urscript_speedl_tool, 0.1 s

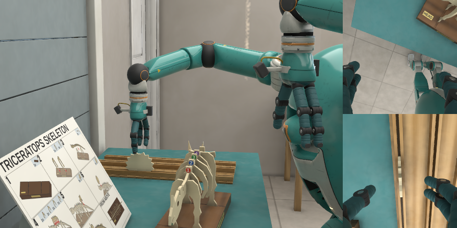R -107 375 1461, 0 100 0, 19 0 98, 80, tips 0 -49 145, 12 48 146, -12 48 146. L 231 186 840, 0 100 1, -18 -1 98, 126, tips 0 75 145, 12 -74 147, -12 -74 147. Base. Camera 485, 0 18 98, 100 0 0

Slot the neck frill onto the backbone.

speedl(in_tool([-0.004, 0.001, 0.071, 0.01, -0.05, 0.00]), a=5) # right
rq_move(139) # right
set_thumb([0.000, 0.040, 0.000]) # right
set_index([0.000, -0.040, 0.000]) # right
set_middle([0.000, -0.043, 0.000]) # right
speedl(in_tool([0.000, 0.000, 0.000, 0.00, 0.00, 0.00]), a=5) # left
rq_move(0) # left
set_thumb([0.000, 0.000, 0.000]) # left
set_index([0.000, 0.000, 0.000]) # left
set_middle([0.000, 0.000, 0.000]) # left
set_base([0.000, 0.000, 0.00])
